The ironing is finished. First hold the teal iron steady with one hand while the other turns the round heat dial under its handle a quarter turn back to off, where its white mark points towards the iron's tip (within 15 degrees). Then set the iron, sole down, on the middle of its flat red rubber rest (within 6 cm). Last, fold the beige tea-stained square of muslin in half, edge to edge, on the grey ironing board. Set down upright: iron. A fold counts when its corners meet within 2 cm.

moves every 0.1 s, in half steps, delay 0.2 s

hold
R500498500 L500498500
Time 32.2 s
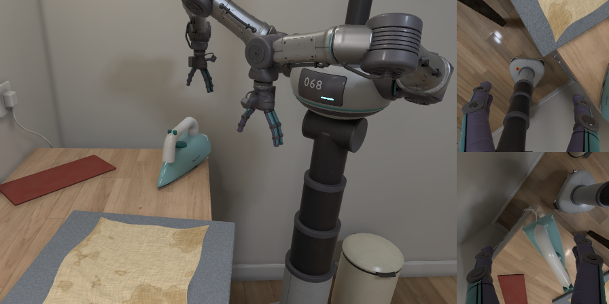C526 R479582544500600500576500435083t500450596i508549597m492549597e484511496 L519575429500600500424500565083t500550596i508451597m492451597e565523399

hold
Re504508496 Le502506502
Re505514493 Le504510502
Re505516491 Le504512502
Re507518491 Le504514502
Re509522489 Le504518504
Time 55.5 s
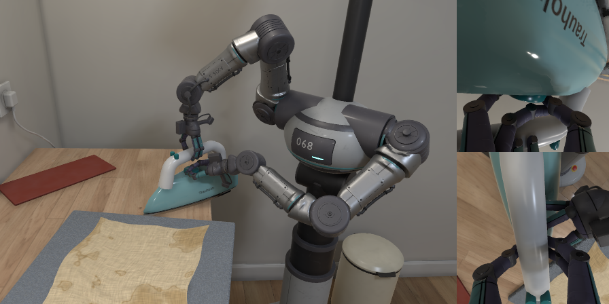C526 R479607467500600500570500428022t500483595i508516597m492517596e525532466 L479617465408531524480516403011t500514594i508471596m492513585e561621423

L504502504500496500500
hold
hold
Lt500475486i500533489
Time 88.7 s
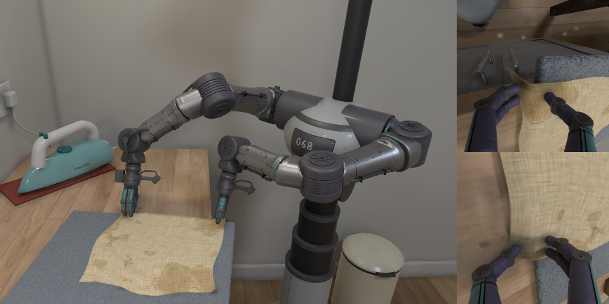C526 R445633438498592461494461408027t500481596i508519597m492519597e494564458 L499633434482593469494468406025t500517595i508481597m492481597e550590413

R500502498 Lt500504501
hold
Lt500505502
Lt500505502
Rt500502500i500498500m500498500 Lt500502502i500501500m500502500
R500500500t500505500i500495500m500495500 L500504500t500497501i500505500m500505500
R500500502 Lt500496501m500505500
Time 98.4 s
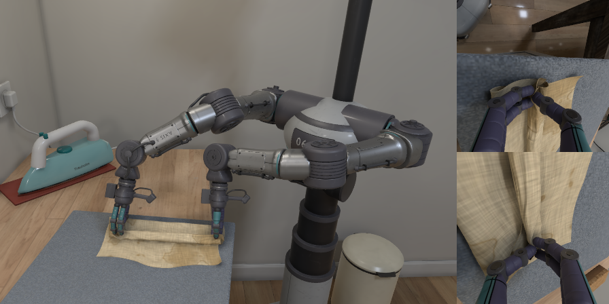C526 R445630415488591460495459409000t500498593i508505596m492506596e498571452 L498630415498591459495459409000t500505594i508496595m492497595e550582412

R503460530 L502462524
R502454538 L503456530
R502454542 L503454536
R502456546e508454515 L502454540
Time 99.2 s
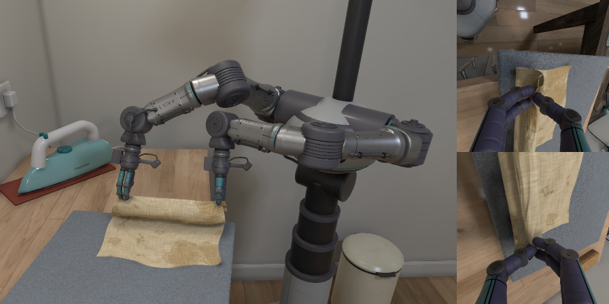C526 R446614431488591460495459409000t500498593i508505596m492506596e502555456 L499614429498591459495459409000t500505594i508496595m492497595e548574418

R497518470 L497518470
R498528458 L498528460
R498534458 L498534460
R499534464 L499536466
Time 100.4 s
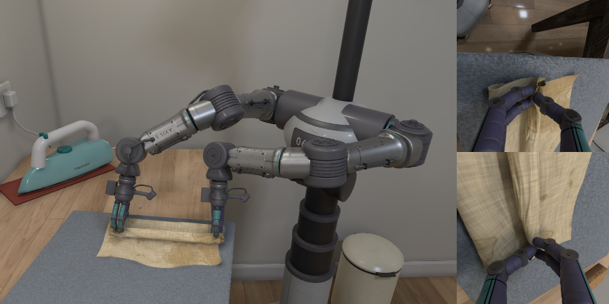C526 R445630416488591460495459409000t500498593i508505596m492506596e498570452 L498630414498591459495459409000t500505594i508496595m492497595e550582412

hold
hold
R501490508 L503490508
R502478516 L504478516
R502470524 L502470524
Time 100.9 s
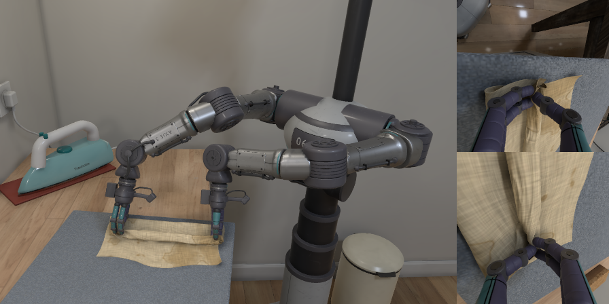C526 R445630417488591460495459409000t500498593i508505596m492506596e499569452 L498630415498591459495459409000t500505594i508496595m492497595e550582412

R503466530 L501466530
R503466534 L503466534
R501468536 L503468534
R501480528 L503480526
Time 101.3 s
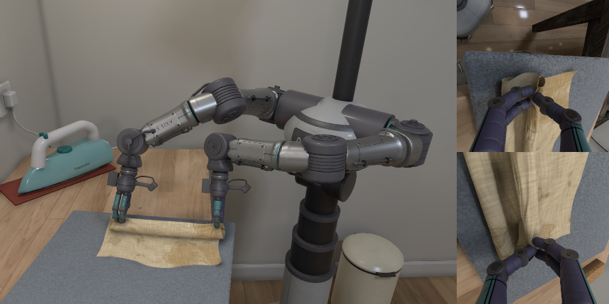C526 R446623423488591460495459409000t500498593i508505596m492506596e500562453 L499623421498591459495459409000t500505594i508496595m492497595e549578414

R502494516 L502494516
R500510500 L500510500
R499520486 L501522486
R498526478 L500526480
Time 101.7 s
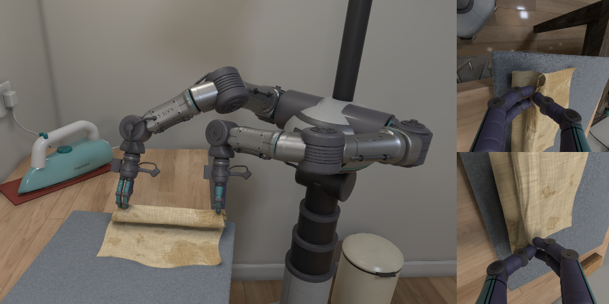C526 R446621427488591460495459409000t500498593i508505596m492506596e501560454 L499620425498591459495459409000t500505594i508496595m492497595e549577416

R500526478 L500526480
R500526480 L500526480
R500524480 L498524480
R498520484 L498518484
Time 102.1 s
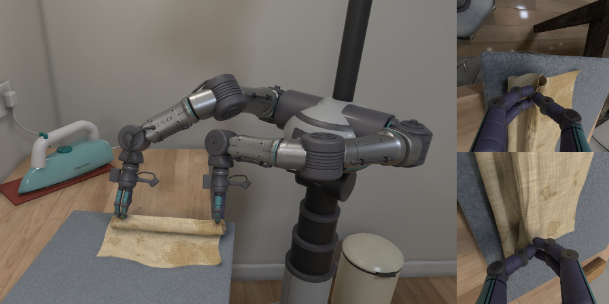C526 R445627422488591460495459409000t500498593i508505596m492506596e500565452 L499627420498591459495459409000t500505594i508496595m492497595e549580414

R499514488 L501514488
R499508494 L501508494
hold
hold
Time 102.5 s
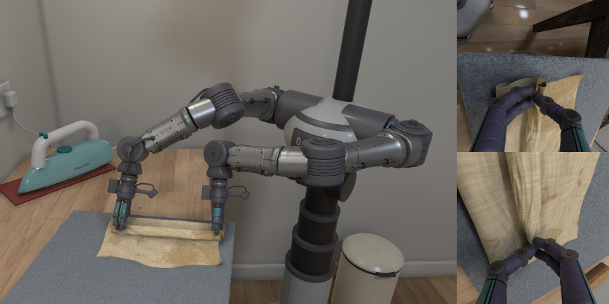C526 R445630419488591460495459409000t500498593i508505596m492506596e499569452 L499630417498591459495459409000t500505594i508496595m492497595e550582413

R500496498 L500498498t500491496
R499494494t500501499i500498499m500497499 L499496494t500498498i500501499m500500499
R499496492t500488502i500509501m500509501 L501494494t500510502i500490502m500489502
R499496494t500479503i500517501m500516501 L501494494t500518502i500482501m500481502
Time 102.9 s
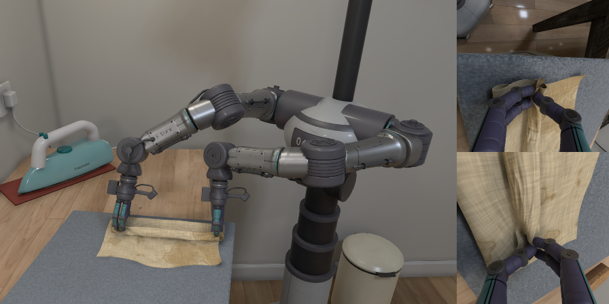C526 R445630418488591460495459409000t500497593i508505596m492506596e499569452 L498630416498591459495459409000t500505594i508495595m492496595e550582413

R499494494t500479502i500517501m500517501 L499494494t500519502i500482501m500482502
R501494494t500487501 L499494494t500512501i500488500
R501494494 L499494492
R499494492m500502500 L499494492i500498500
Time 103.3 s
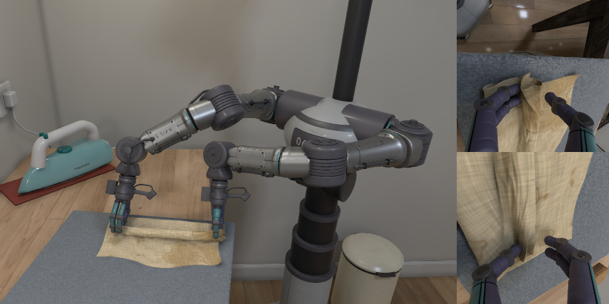C526 R445629417488591460495459409033t500477596i508522597m492522597e499569452 L498629415498591459495459409034t500523596i508478597m492478597e550581412

R499496492 L501496494
R499496494 L501496494
R501494494 L499494494
R501494494 L499494494
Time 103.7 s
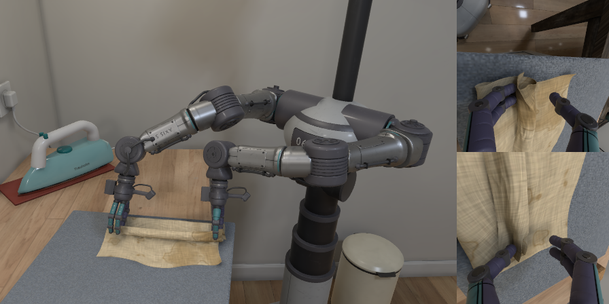C526 R445628415488591460495459409036t500476596i508523597m492523597e499570452 L498628413498591459495459409036t500524596i508477597m492477597e551581411

hold
hold
hold
R500496496 L500496496
R499492490 L501492490
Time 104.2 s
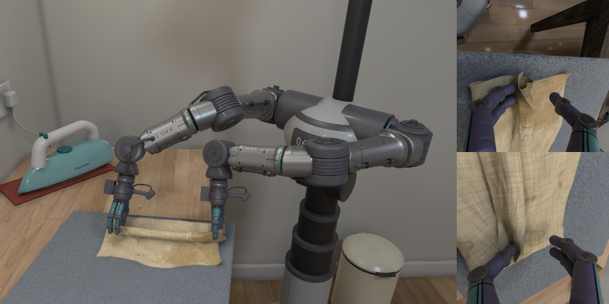C526 R445627414488591460495459409036t500476596i508523597m492523597e499570452 L498627413498591459495459409036t500524596i508477597m492477597e551580411

R499490486 L501490486
R498488482 L498488482
R498486480 L498486480
R500484480 L500484480
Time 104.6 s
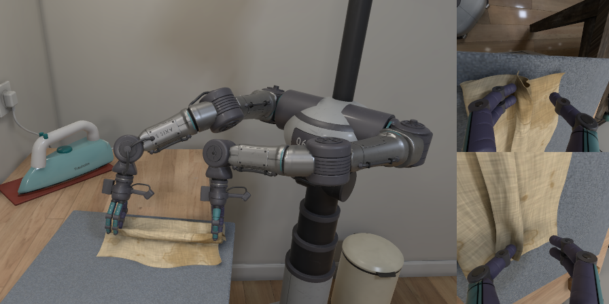C526 R445625411488591460495459409036t500476596i508523597m492523597e498571452 L498625410498591459495459409036t500524596i508477597m492477597e551579410

R500480480 L500482480
R500478482 L500478480
R500474484 L498474482
R498470484 L499470486
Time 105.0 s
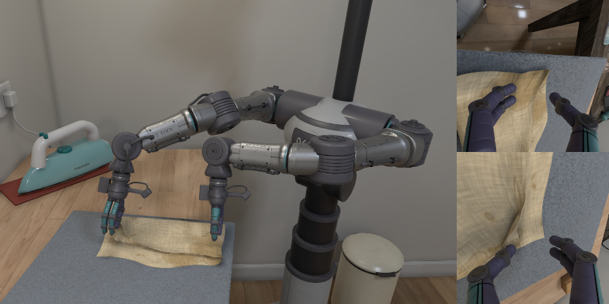C526 R444621407488591460495459409036t500476596i508523597m492523597e496573453 L498621405498591459495459409036t500524596i508477597m492477597e552577408

R499472488 L499472488
R499478490 L499478492
R499488494 L502488496
hold
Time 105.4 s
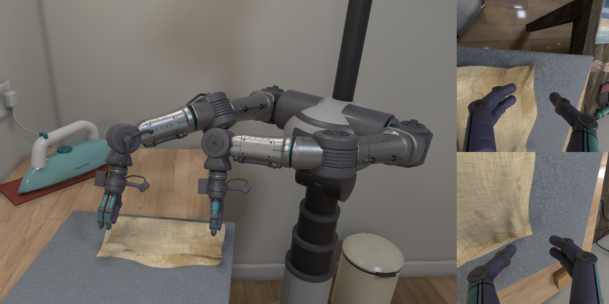C526 R444616404488591460495459409036t500476596i508523597m492523597e494574455 L498616403498591459495459409036t500524596i508477597m492477597e553574408

hold
hold
R501486512t500497500i500503500m500504500 L501488510t500503500i500497500m500497500
R502472524t500493500i500507500m500507500 L502474524t500507500i500493500m500493500
R503462536t500490500i500510500m500510500 L503462536t500510500i500490500m500490500
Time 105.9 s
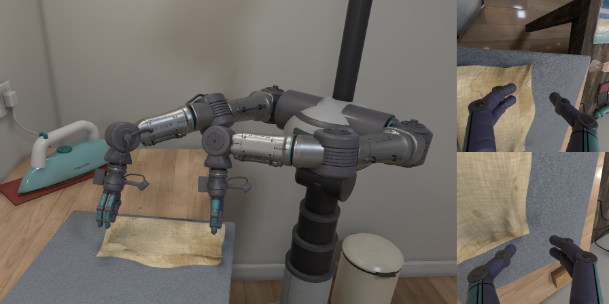C526 R444614405488591460495459409037t500475596i508524597m492524597e494572454 L498614403498591459495459409037t500524596i508476597m492476597e553574408

R504458544t500489500i500511500m500511500 L502456544t500511500i500489500m500489500
R505458550t500489500i500511500m500511500 L503456550t500511500i500489500m500489500
R505462550i500508500 L504466544i500492500m500492500
R503476532 L502484524
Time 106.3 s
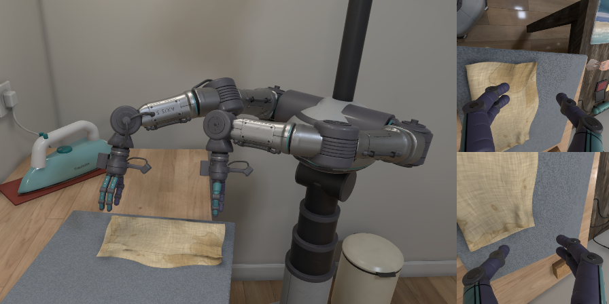C526 R445606414488591460495459409061t500463596i508535597m492536597e501561453 L498605412498591459495459409061t500536596i508465597m492465597e552569412

hold
L500500500
hold
hold
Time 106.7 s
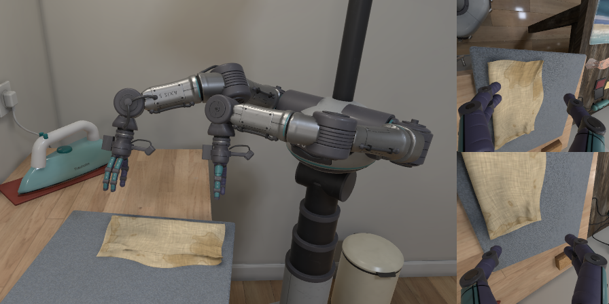C526 R445603418488591460495459409069t500460596i508540597m492539597e502557454 L498603415498591459495459409069t500540596i508460597m492460597e551567413

hold
hold
hold
hold
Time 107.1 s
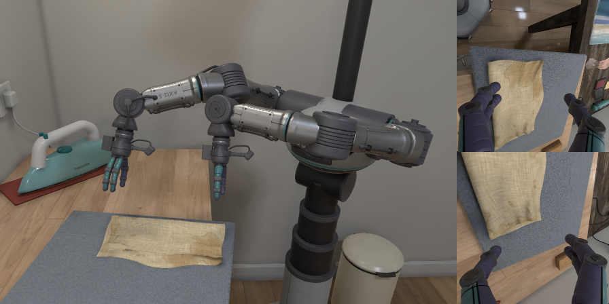C526 R445603418488591460495459409069t500459596i508540597m492540597e502557454 L499603415498591459495459409069t500541596i508460597m492460597e551567413

hold
hold
hold
hold
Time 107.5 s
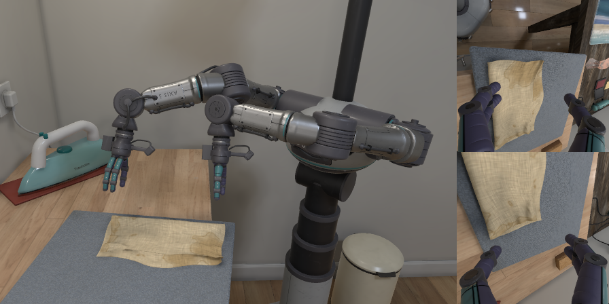C526 R445603418488591460495459409069t500459596i508540597m492540597e502557454 L499603415498591459495459409069t500541596i508460597m492460597e551567413

done
